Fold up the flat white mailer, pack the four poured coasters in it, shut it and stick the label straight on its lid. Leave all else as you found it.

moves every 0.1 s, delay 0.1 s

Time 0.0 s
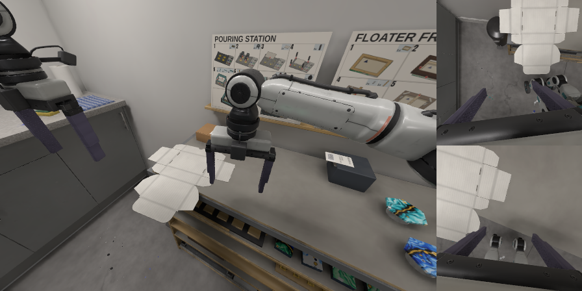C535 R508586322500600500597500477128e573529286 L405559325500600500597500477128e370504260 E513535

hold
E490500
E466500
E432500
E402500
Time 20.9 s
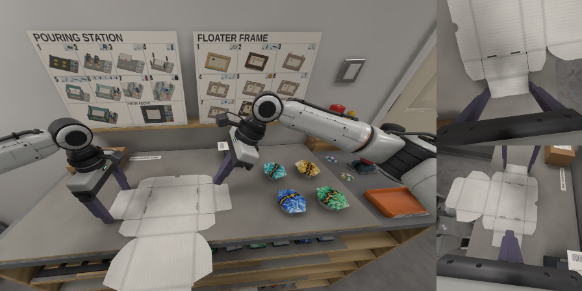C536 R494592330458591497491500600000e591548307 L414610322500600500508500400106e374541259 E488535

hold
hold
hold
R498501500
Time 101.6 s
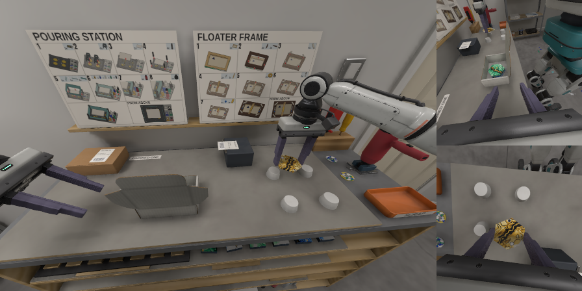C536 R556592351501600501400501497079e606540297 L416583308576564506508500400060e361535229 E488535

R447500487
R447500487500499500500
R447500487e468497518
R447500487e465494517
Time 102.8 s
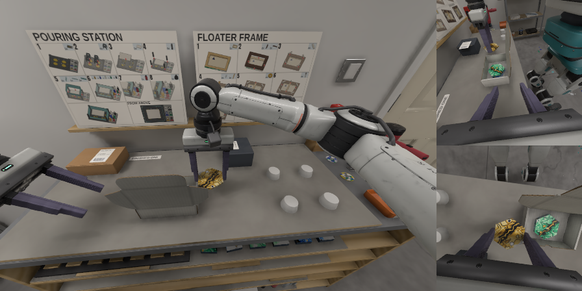C536 R486592334500600500400500494079e557539315 L416583308576564506508500400060e361535229 E488535

R448500488
R456500490501499501500
R466502492
R476500495500499501500
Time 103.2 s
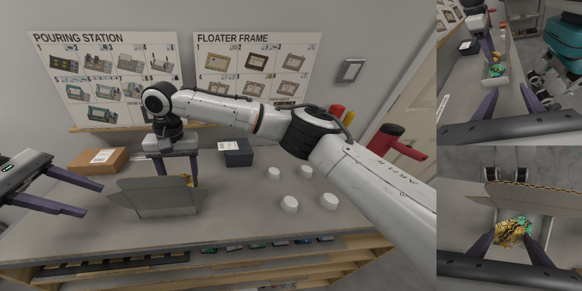C536 R464593328501600500400501492079e536537313 L416584308576564506508500400060e361534229 E488535

R484500496
R492500498
hold
hold
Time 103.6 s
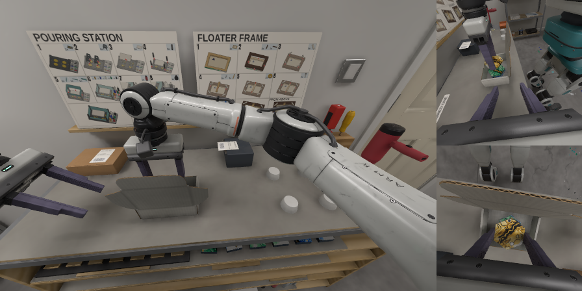C536 R456593326500600500400500491079e529537311 L416584308576564506508500400060e361534229 E488535

hold
hold
R501512500
R501524500
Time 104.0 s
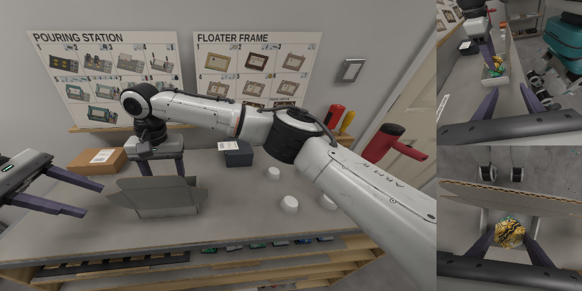C536 R456593327500600500400500491079e529537311 L416584308576564506508500400060e361534229 E488535

R501527500
R500521500
R500515500
R500510500500500500519
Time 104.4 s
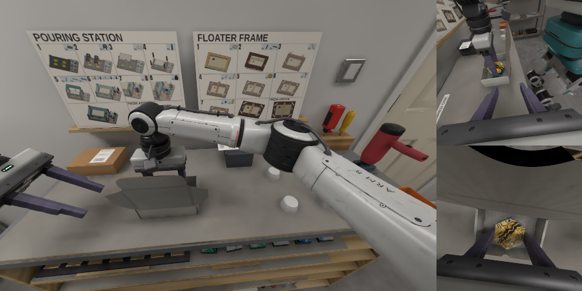C536 R457604327500600500400500491079e530543311 L416584308576564506508500400060e361534229 E488535

hold
hold
hold
hold
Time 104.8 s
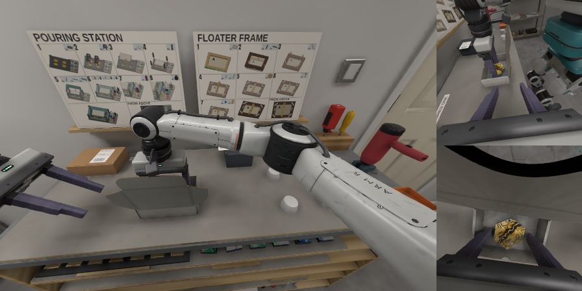C536 R457606327500600500400500491098e530544311 L416584308576564506508500400060e361534229 E488535

hold
R500497500e500493501
R500480500e501486500
R502463500500501500460e500482500
R514460501500503500460e512480503
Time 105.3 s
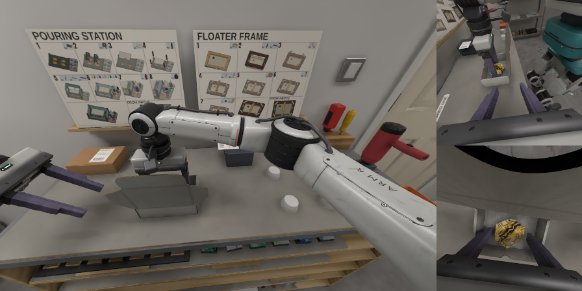C536 R457601327500600500400500491098e530540311 L416583308576564506508500400060e361534229 E488535

R529468503500505500460
R543479505500508500500
R551488505499510500460
R555494505499510499476
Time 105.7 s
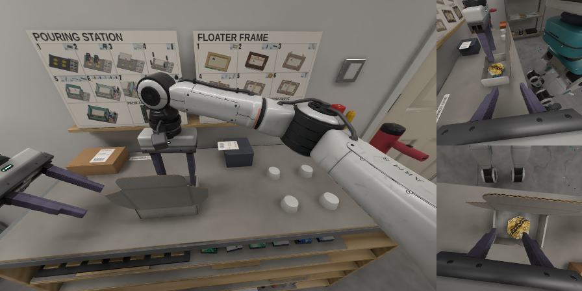C536 R468588328499600501400499499062e541535314 L416583308576564506508500400060e361534229 E488535

R555495506499510499500e551494501
R555494506499510499500e553487496
R554494505499510499500e549490493
R551495504499510500500
